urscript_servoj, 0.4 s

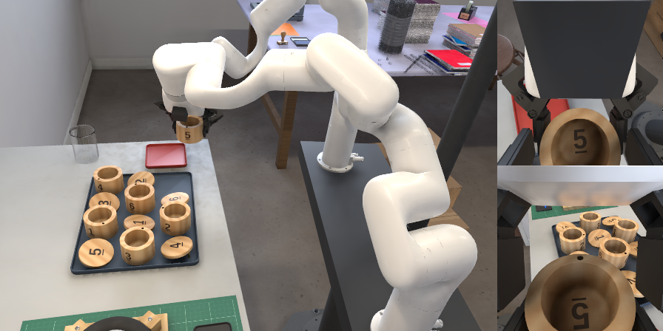R joints -9 11 2 125 76 71 -133, 548 -180 145, 16 91 -39, 99 -17 0, 74. L joints -107 -50 117 72 79 82 -91, 550 -169 188, -10 -57 -82, -98 17 0, 83. Camera 469 823 734, -8 -81 -58, -100 4 7
servoj([-0.1494, 0.1945, 0.0420, 2.1859, 1.3220, 1.2354, -2.3234]) # right
rq_move(42) # right
servoj([-1.8724, -0.8670, 2.0348, 1.2618, 1.3782, 1.4331, -1.5931]) # left
rq_move(17) # left

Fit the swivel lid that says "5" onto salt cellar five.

rq_move(72) # right
servoj([-1.8745, -0.8036, 1.9809, 1.3238, 1.3287, 1.4801, -1.6237]) # left
rq_move(16) # left
